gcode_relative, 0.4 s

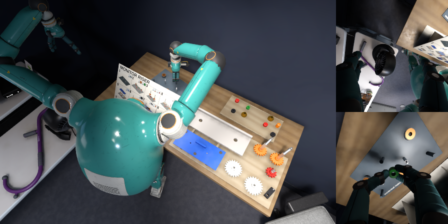R 510 -139 945, -1 2 -100, -96 -29 0, 11, tips 0 -13 145, 12 14 146, -12 15 146. L 332 409 1216, -1 0 -100, 0 -100 0, 126, tips 0 75 145, 12 -74 147, -12 -74 147. Base. Camera -321 -329 1876, 51 16 -84, 24 -97 -3

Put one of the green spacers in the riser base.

T1 G91 G1 X10.9 Y69.9 Z-8.5 A0.3 B0.1 C0.5 S0.0
